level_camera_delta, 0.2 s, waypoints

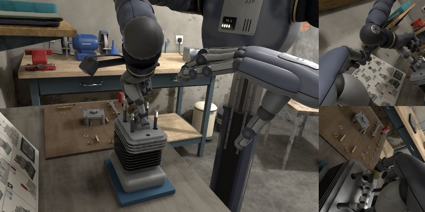R -36 236 551, 23 96 13, -41 -2 91, 48, tips 16 4 125, 15 89 126, 6 45 63, -10 42 56, -22 42 51. L 90 120 319, -51 76 40, 60 65 -47, 96, tips 15 12 123, 21 -106 124, 4 -107 125, -13 -107 121, -28 -103 103. Base. Camera 1286, 3 36 93, 100 -7 0

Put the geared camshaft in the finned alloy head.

R500504500500500500485t501522499i501477499m500500500r500500500l501499500 L500500500t500499501i500500500m500501500l500498500 B500500500
